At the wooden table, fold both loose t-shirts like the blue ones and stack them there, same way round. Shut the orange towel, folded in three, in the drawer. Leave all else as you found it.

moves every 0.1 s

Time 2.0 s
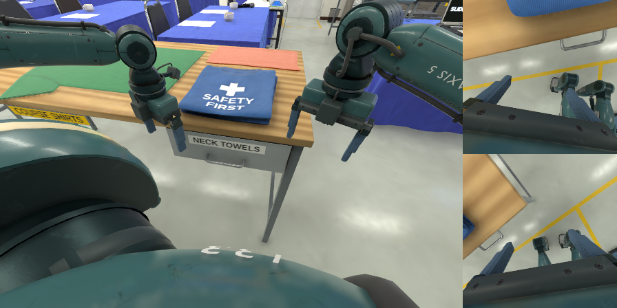C546 R546568328500600500579500439110e589531269 L457581346500600500580500441110e392515308 E537546

hold
R500499500 L500499500
R500496500e500496500 L500496500e500496500
R500491500e500491500 L500491500e500491500
R500487500e500487500 L500487500e500486500
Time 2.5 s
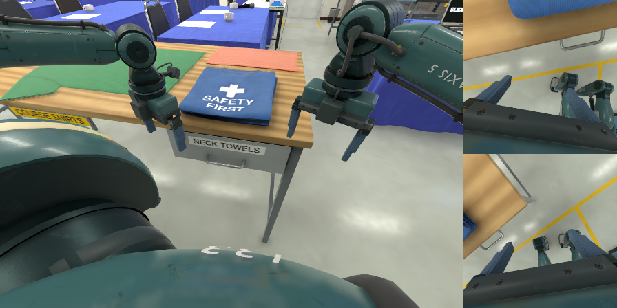C546 R546568328500600500579500439110e589531269 L457581346500600500580500441110e392515308 E537546

R500484500e500484500 L500484500e500483500
R500481500e500481500 L500481500e500481500
R500477500e499478500 L500477500e500480500
R500474500e499477500 L500474500e500479499
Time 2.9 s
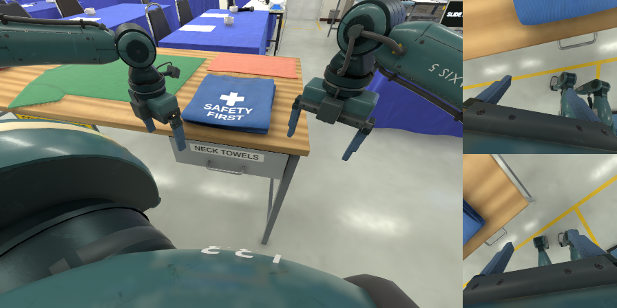C546 R546567328500600500579500439110e589531269 L457580346500600500580500441110e392515308 E537546

R500477500e499479500 L500477500e500480500
R500481500e500480500 L500481500e500481500
R500483500e500482500 L500483500e500482500
R500483500e500483500 L500483500e500482500
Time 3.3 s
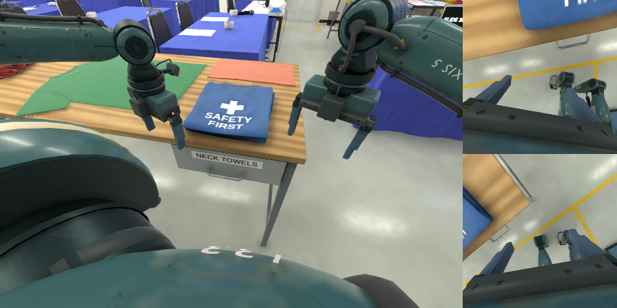C546 R546566328500600500579500439110e589530269 L457579346500600500581500441110e392514308 E537546

R500481500e500481500 L500481500e500482500
R500481500e500481500 L500481500e500482500
R500481500e500482500 L500482500e500482500
R500483500e500483500 L500484500e500482501
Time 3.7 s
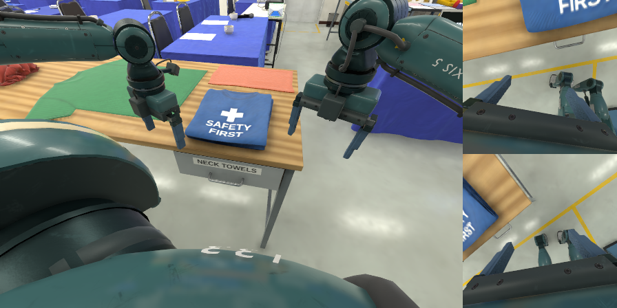C546 R546566328500600500579500439110e589530269 L457579346500600500581500441110e392515308 E537546

R500482500e500481500 L500482500e500480500
R500481500e500480500 L500480500e500480500
R500479500e500479500 L500478500e500480500
R500480500e500480500 L500480500e500480500
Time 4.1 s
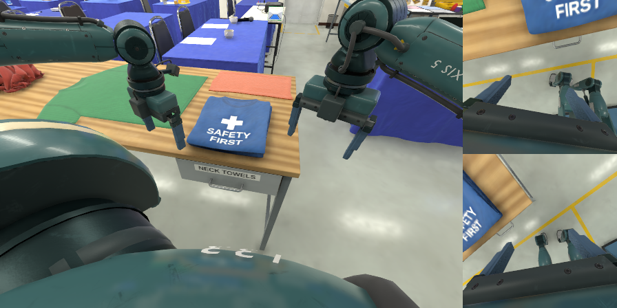C546 R546567328500600500579500439110e589530269 L457579346500600500580500441110e392515308 E537546

R500481500e500481500 L500481500e500480500
R500481500e500481500 L500482500e500480500
R500480500e500480500 L500480500e500480500
R500480500e500480500 L500480500e500480500
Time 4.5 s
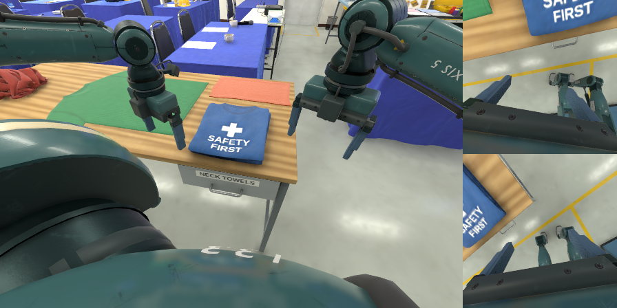C546 R546567328500600500579500439110e589530269 L457579346500600500580500441110e392515308 E537546

R500480500e500480500 L500480500e500481500
R500481500e500481500 L500482500e500481500
R500481500e500481500 L500481500e500481500
R500481500e500481500 L500481500e500481500
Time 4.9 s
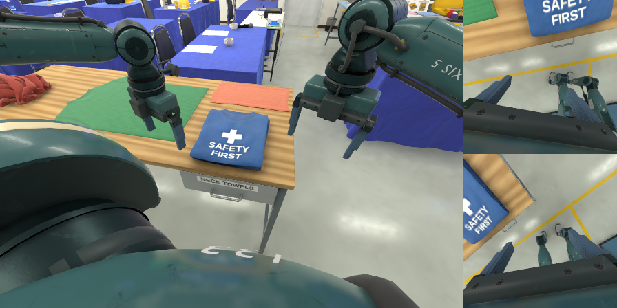C546 R546567328500600500579500439110e589530269 L457579346500600500580500441110e392515308 E537546

R500481500e500481500 L500481500e500481500
R500481500e500481500 L500481500e500481500
R500481500e500481500 L500481500e500481500
R500482500e500481500 L500482500e500481500
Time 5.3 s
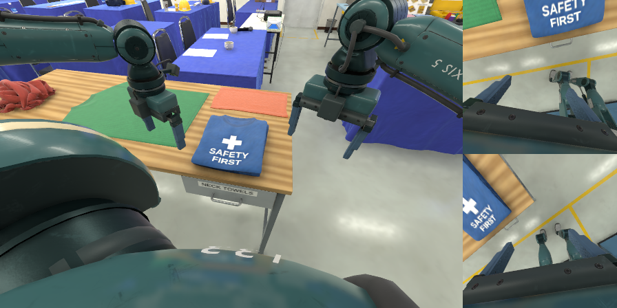C546 R546566328500600500579500439110e589529269 L457579346500600500580500441110e392514308 E537546

R500482500e500481500 L500482500e500481500
R500482500e500482500 L500482500e500481500
R500484500e500483500 L500483500e500482501
R500487500e501485500 L500487500e500482501
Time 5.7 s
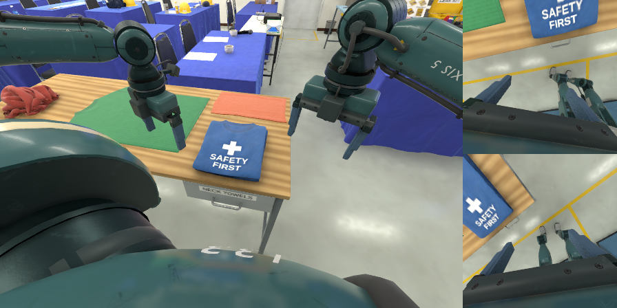C546 R546567328500600500579500439110e589530269 L457580346500600500581500441110e392515308 E537546

R500492500e501489500 L500492500e500488501
R500497500 L500496500e500495500
R500499500
hold
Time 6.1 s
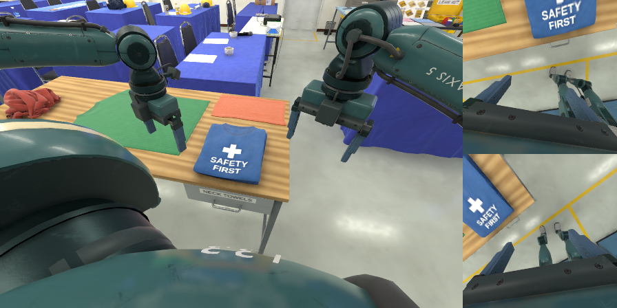C546 R546569328500600500579500439110e589531268 L457581346500600500580500441110e392515308 E537546

hold
hold
E504499
E524496
E553492
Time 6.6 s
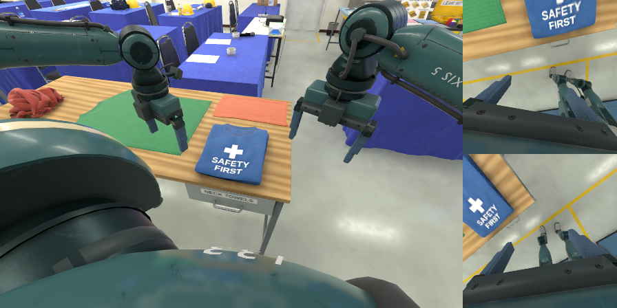C545 R548568326500600500578500437110e590531266 L460581347500600500579500439110e394515311 E538545

E579489
E588487
E573489
hold
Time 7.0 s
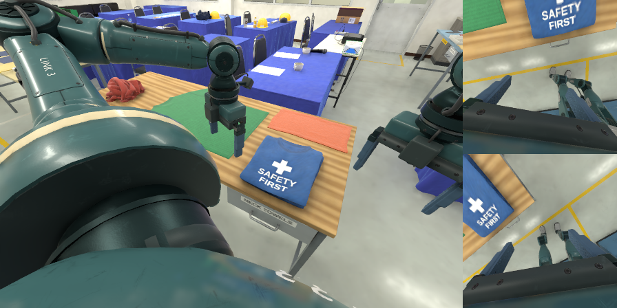C542 R576569304500600500552500415110e596532233 L500582353500600500554500416110e426516341 E558543

hold
hold
hold
hold
hold
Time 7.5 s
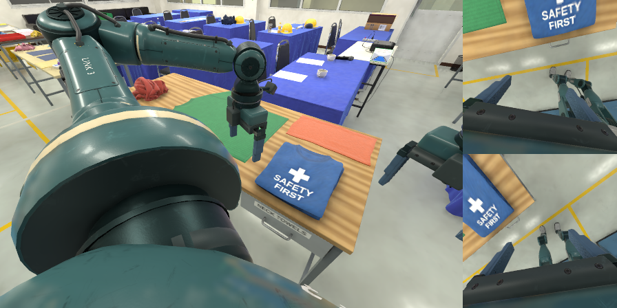C542 R581570299500600500547500411110e596532227 L508582353500600500548500412110e434516345 E562542

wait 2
R499500500501501501500
R497500501501502503500
R494501502502502505500e502501496
R491501503504504508500e504500494
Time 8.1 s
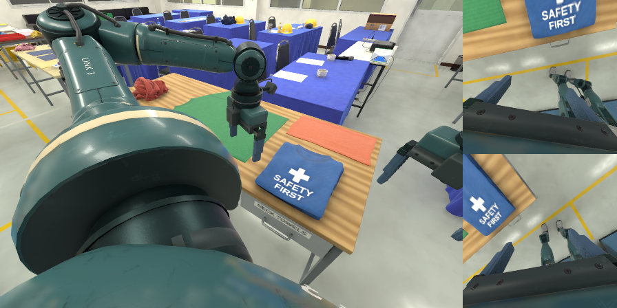C542 R580570299497600501545502411110e596533226 L508582353500600500548500412110e434516345 E562542

R488500503505506511500e505501493
R485499504506507514500e506502490
R482497505506509516500e506505490
R481493505506511519500e507505488
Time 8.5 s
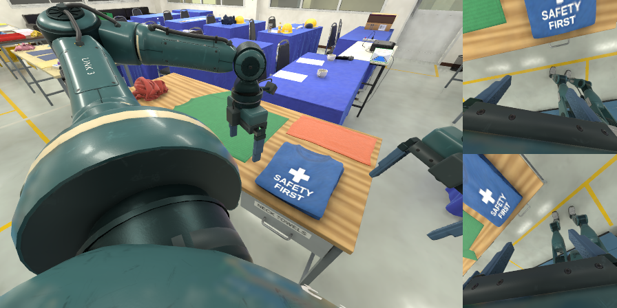C542 R573569301477597511532519407110e599534222 L508582353500600500548500412110e434516345 E562542

R479490505506513522500e508503485
R479486506506515524500e509504482
R479480507505517527500e509506482 Le500499500
R481474507504519531500e509507480 Le501502500
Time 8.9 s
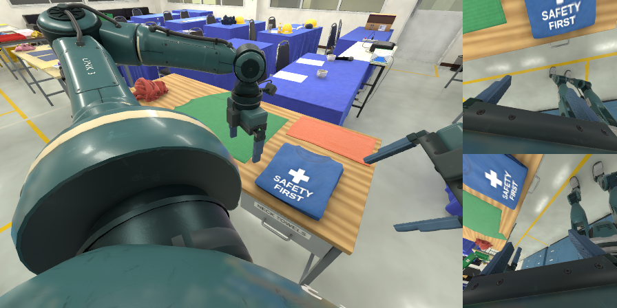C542 R564564304449581528501533406110e602536215 L508583353500600500548500412110e434516346 E562542

R484469507503521534500e509508478 Le500503500
R490462507501522537500e509507477
R497458506499523539500e508508476
R507454507497524542500e507508473 Le500501500
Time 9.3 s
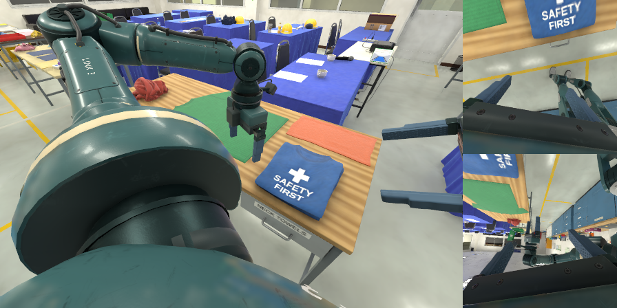C542 R559547307427546550454521414110e606539205 L508582353500600500548500412110e434516346 E562542

R517453506495525545500e507507472
R528454504493525548500e505508471 Le500500500
R540458502491525550500e504510471
R551465500489525552500e503507468
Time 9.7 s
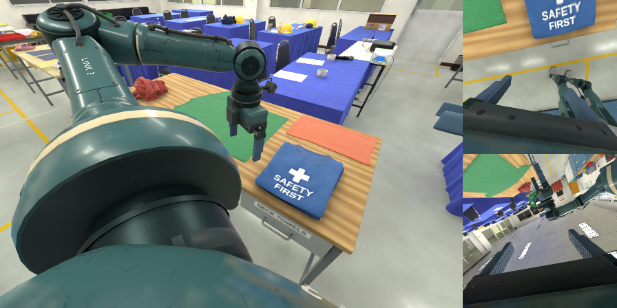C542 R568529309431506573428476434110e608541193 L508582353500600500548500412110e434516345 E562542

R559476497488524554500e501509468
R566487493488524556500e500508468 Le500499500
R570501487487524557500
R572516482486523557500
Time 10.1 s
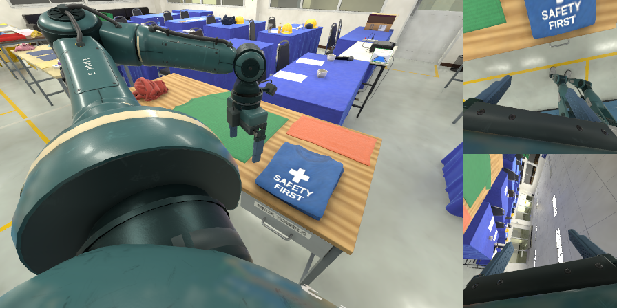C542 R599521306477479595467410473110e608544179 L508582353500600500548500412110e434516346 E562542

R573525475487525556500
R569538467487526555500
R560548460487526553500e493503469
R548556454487526552500e491505469
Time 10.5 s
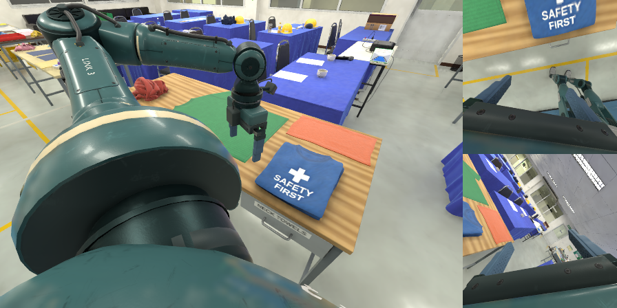C542 R629536292525501597542410490110e606546164 L508582353500600500548500412110e434516345 E562542

R534561448487527551500 L500500500
R522562443486527548500
R514557441486526542500
R509547439487526536500
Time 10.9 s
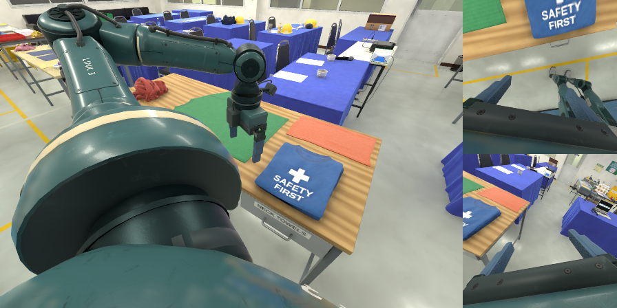C542 R640560271543540581585451480110e601547152 L508583353500600500548500412110e434516346 E562542

R502541438487526532500
R495536439486525529500e490501482
R489531441486523526500
R484526443487522524500
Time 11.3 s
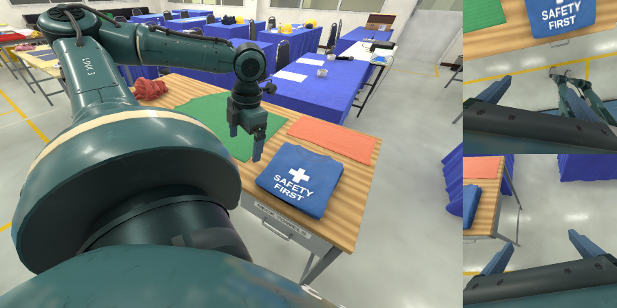C542 R639579241539578550585490449110e596546142 L508582353500600500548500412110e434516346 E562542

R480520446487521522500
R478516450487519520500
R477512455487516518500
R478508459488514516500
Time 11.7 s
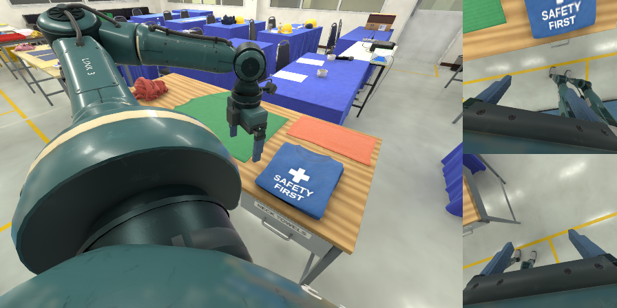C542 R630587219522594524568503427110e591544135 L508582353500600500548500412110e434516345 E562542

R479504464489513513500
R481502468490511511500e494501494
R483500473491509510500
R486500478493508508500
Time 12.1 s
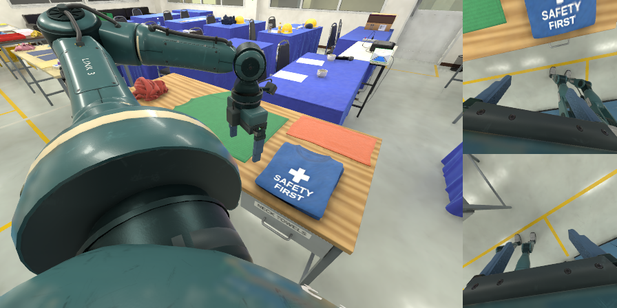C542 R622588206508599509555503416110e588544131 L508582353500600500548500412110e434516346 E562542

R489499484494506506500
R492499488495504504500
R495500492497502503500
hold
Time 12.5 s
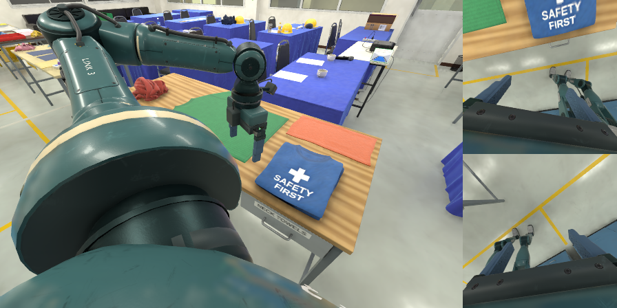C542 R617588199501600500548500412110e587543130 L508582353500600500548500412110e434516345 E562542

hold
R500500500
hold
B500502501
B500504501
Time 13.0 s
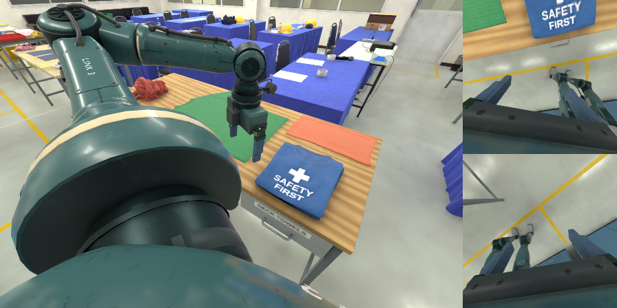C542 R617588199500600500548500412110e587543130 L508582353500600500548500412110e434516346 E562542

B500506502
B500508503
B500510504
B501512504
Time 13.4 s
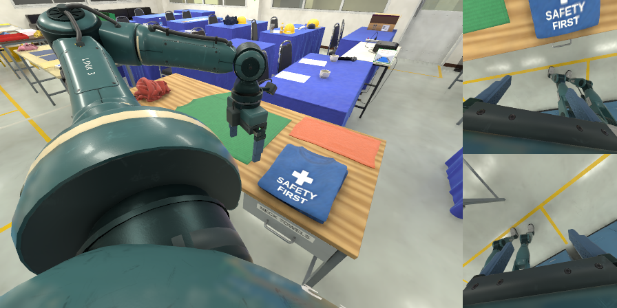C542 R617588199500600500548500412110e587543130 L508582353500600500548500412110e434516346 E562542

B501514504
B500516505
B500517506
B501519507
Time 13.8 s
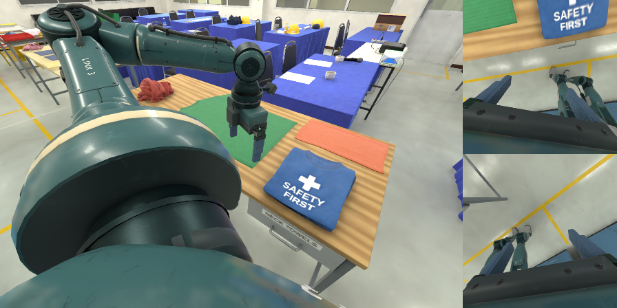C542 R617588199500600500548500412110e587543130 L508582353500600500548500412110e434516346 E562542

B501521507
R500500501 B500522508
B500524509
B501526509
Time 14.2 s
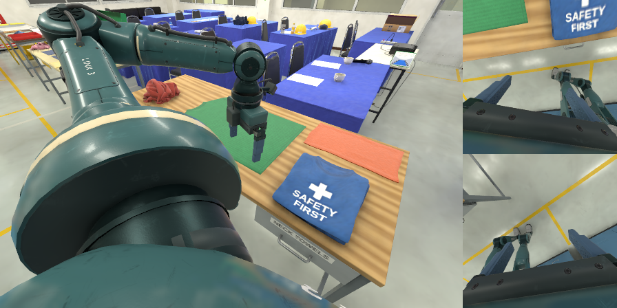C542 R617588199500600500548500412110e587543130 L508582353500600500548500412110e434516346 E562542

B501527509
B501528510
B501530510
B501532511
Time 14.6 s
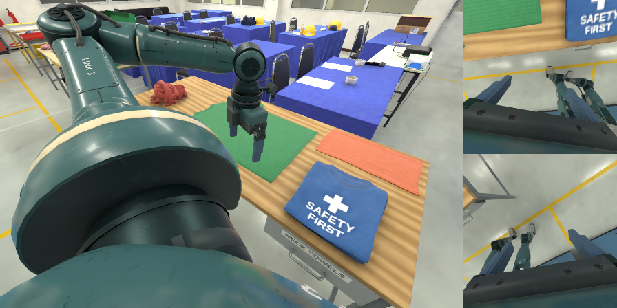C542 R617588199500600500548500412110e586543132 L508582353500600500548500412110e432516347 E562542

B500533511
B500533512
B501534512
B501536512
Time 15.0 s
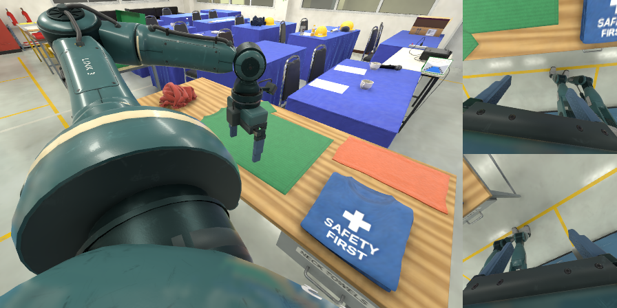C542 R617588199500600500548500412110e587543130 L508582353500600500548500412110e434516346 E562542

B501537512
B501537513
B501538514
B501539514
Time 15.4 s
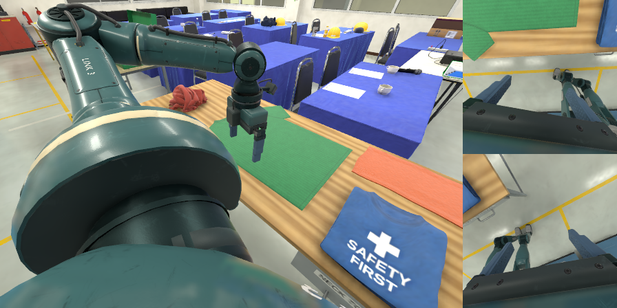C542 R617588199500600500548500412110e587543130 L508582353500600500548500412110e434516346 E562542

B501539513
B500539513
B500540514
B501540514
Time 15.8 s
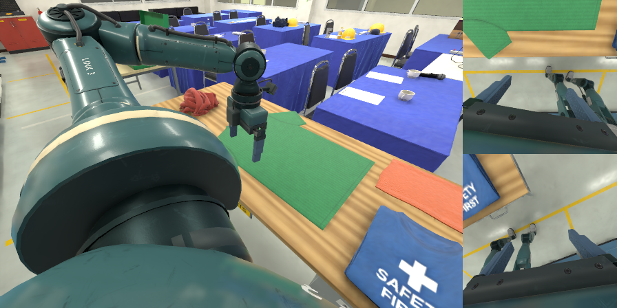C542 R617588199500600500548500412110e587543130 L508582353500600500548500412110e434516346 E562542

B501540514
B501540514
B501541514
B501540514
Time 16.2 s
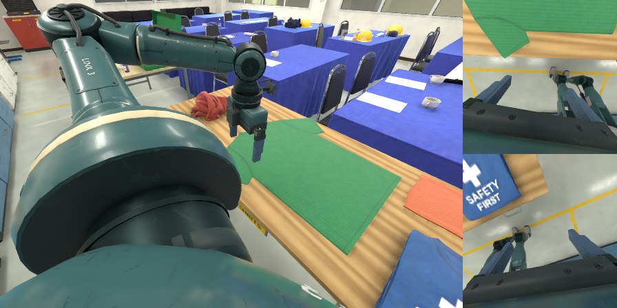C542 R617588199500600500548500412110e587543130 L508582353500600500548500412110e434516346 E562542

B501540514
B501539513
B500539513
B500539513
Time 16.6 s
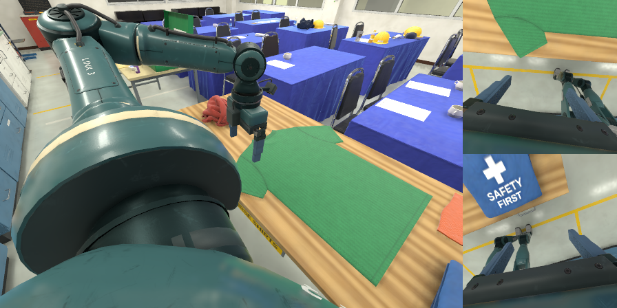C542 R617588199500600500548500412110e587543130 L508582353500600500548500412110e434516345 E562542

B501538514
B501537513
B501536513
B501536512
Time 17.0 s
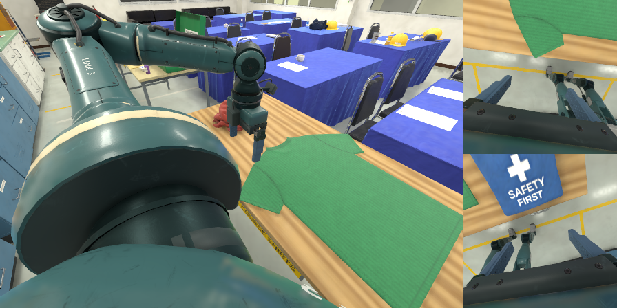C542 R617588199500600500548500412110e587543130 L508582353500600500548500412110e434516345 E562542

B501535512
B501533511
B500532511
B500531511
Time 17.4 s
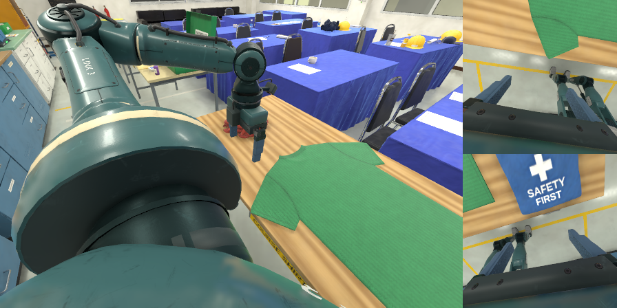C542 R617588199500600500548500412110e587543130 L508582353500600500548500412110e434516345 E562542

B501530510
B501528510
B501527509
B501525509
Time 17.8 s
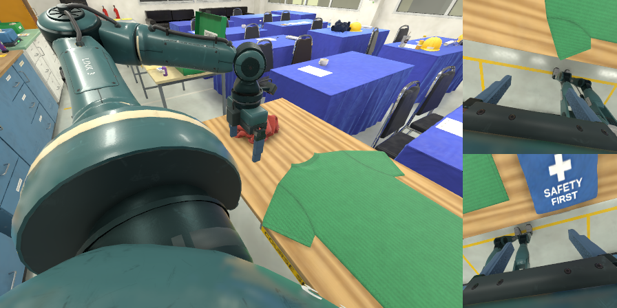C542 R617588199500600500548500412110e587543130 L508582353500600500548500412110e434516345 E562542

B500524508
B500522508
B501520507
B501518507
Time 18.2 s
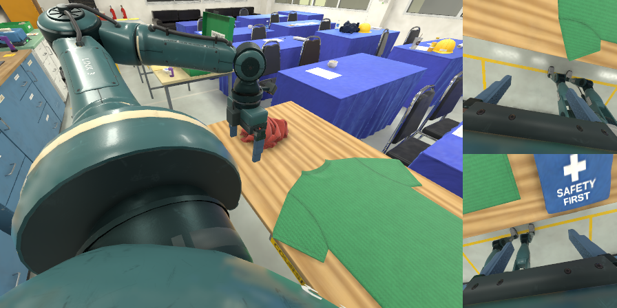C542 R617588199500600500548500412110e587543130 L508582353500600500548500412110e434516345 E562542

B500517506
B500515505
B500513504
B501512504
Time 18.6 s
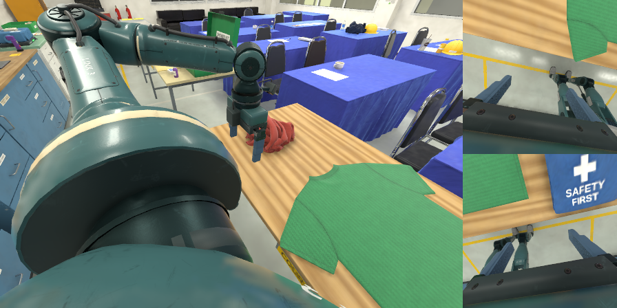C542 R617588199500600500548500412110e587543130 L508582353500600500548500412110e434516345 E562542

B501510503
B500507503
B500505502
B500504501
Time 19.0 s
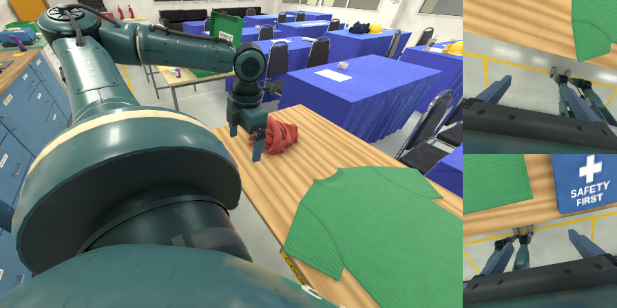C542 R617588199500600500548500412110e587543130 L508582353500600500548500412110e434516345 E562542

hold
hold
hold
hold
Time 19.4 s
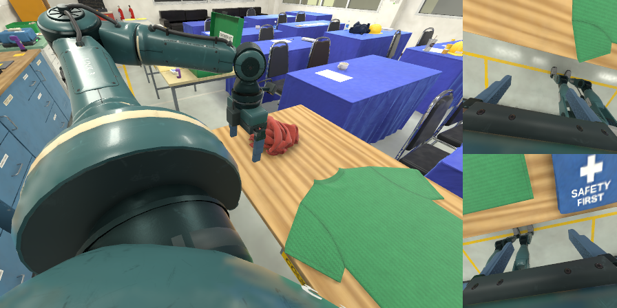C542 R617588199500600500548500412110e587543130 L508582353500600500548500412110e434516346 E562542

E488502
E463506
E430512
E398517
